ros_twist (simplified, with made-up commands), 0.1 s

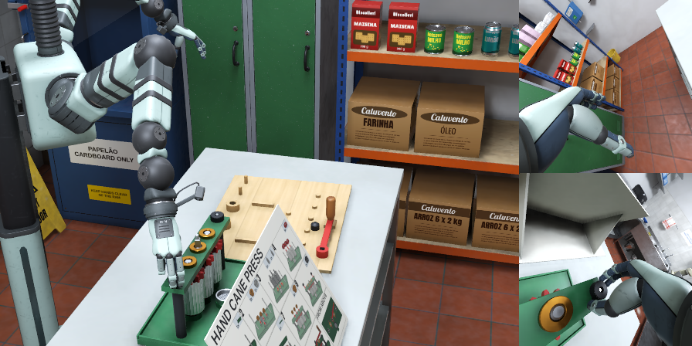R 164 -730 165, 0 0 -100, -16 -99 0, 36, tips 13 15 105, 20 63 105, 5 64 105, -8 34 55. L 489 275 246, 0 0 -100, -100 0 0, 81, tips 13 10 103, 18 -89 104, 3 -89 105, -11 -90 102. Base. Camera -87 -1901 1013, 31 83 -47, 93 -36 -3

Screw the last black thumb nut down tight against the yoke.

right_twist: {linear: {x: 0.002, y: -0.004, z: 0.002}, angular: {x: -0.05, y: -0.03, z: 2.05}}
right_gripper: {position: 0.036}
right_thumb: {thumb_x: 0.000, thumb_y: 0.000, thumb_z: 0.000}
right_index: {index_x: 0.000, index_y: 0.000, index_z: 0.000}
right_middle: {middle_x: 0.000, middle_y: 0.000, middle_z: 0.000}
right_ring: {ring_x: 0.000, ring_y: 0.000, ring_z: 0.000}
left_twist: {linear: {x: 0.000, y: 0.000, z: 0.000}, angular: {x: 0.00, y: 0.00, z: 0.00}}
left_gripper: {position: 0.081}
left_thumb: {thumb_x: 0.000, thumb_y: 0.000, thumb_z: 0.000}
left_index: {index_x: 0.000, index_y: 0.000, index_z: 0.000}
left_middle: {middle_x: 0.000, middle_y: 0.000, middle_z: 0.000}
left_ring: {ring_x: 0.000, ring_y: 0.000, ring_z: 0.000}
cmd_vel: {linear: {x: 0.000, y: 0.000}, angular: {z: 0.00}}
